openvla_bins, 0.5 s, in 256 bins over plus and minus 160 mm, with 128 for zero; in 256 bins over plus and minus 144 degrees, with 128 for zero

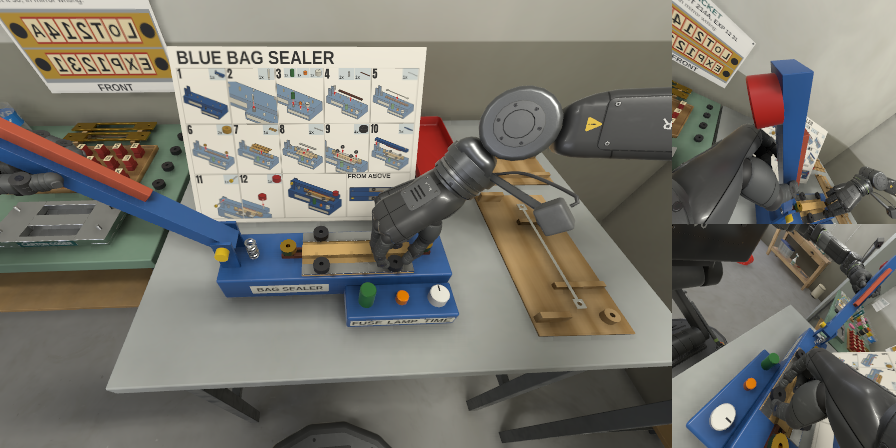R 89 52 426, -1 63 77, -97 18 -15, 9, tips 16 30 124, 16 64 126, 6 44 72, -10 40 64, -21 39 58. L -295 -63 310, 98 9 17, 4 77 -64, 16, tips 15 -24 124, 15 -66 126, 6 -45 62, -10 -43 55, -22 -41 51. Base. Head -4 40. Camera 445, 1 -64 -77

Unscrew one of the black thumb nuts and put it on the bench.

128 127 128 129 92 84 0 127 128 128 128 126 128 128 128 125 128 128 125 128 128 126 128 128 128 128 128 128 3 128 128 128 128 128 128 128 128 128 128 128 128 128 128 128 128 128 128 128 128
